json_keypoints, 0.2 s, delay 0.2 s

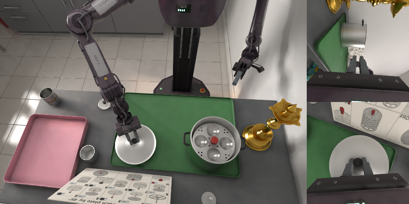R 614 -234 77, 45 24 -86, 46 -89 0, 25. L 285 249 131, 90 -44 0, 0 0 100, 8. Base. Camera 890 -46 996, -47 -11 -88, -10 99 -7
{"right": {"points": [560.0, -262.8, 179.7, 604.0, -214.5, 76.5, 624.8, -254.2, 76.5]}, "left": {"points": [177.7, 302.8, 131.0, 285.2, 249.4, 145.2, 285.2, 249.5, 116.8]}, "base": [0.0, 0.0, 0.000]}

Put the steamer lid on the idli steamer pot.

{"right": {"points": [560.1, -233.4, 258.5, 607.1, -190.7, 155.5, 621.9, -219.0, 155.5]}, "left": {"points": [177.1, 303.0, 131.0, 284.5, 249.6, 145.6, 284.6, 249.6, 116.5]}}
